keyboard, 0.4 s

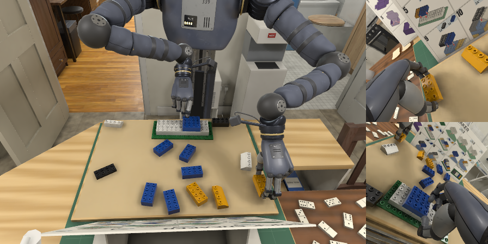R 23 548 689, 1 99 -15, 1 -15 -99, 20, tips 16 23 106, 17 71 107, 6 43 74, -10 41 66, -21 39 59. L 238 569 404, 0 100 -1, -11 1 99, 57, tips 14 -11 124, 24 -83 125, 6 -83 125, -10 -43 56, -22 -42 51. Base. Camera 618, 1 65 76, 100 -2 0

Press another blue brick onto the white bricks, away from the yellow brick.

R> a38 r3 s62 k1 q10 L> a40 r24 w72 i1 x15
